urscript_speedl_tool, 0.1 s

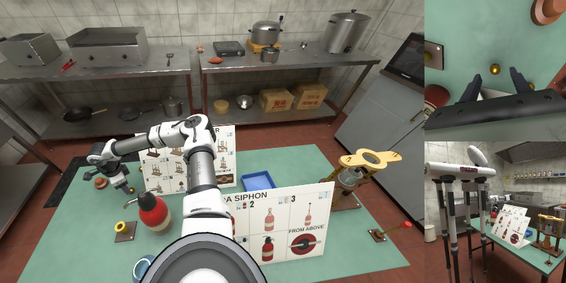R -387 650 358, 0 100 1, -61 -1 79, 62. Base. Head -7 46. Camera 1475, 0 72 70, 100 0 0

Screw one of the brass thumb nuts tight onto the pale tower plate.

speedl(in_tool([0.001, 0.009, 0.003, 0.00, 0.00, 0.00]), a=5)
rq_move(111)
set_base([0.000, 0.000, 0.00])
set_head([0.00, 0.00])
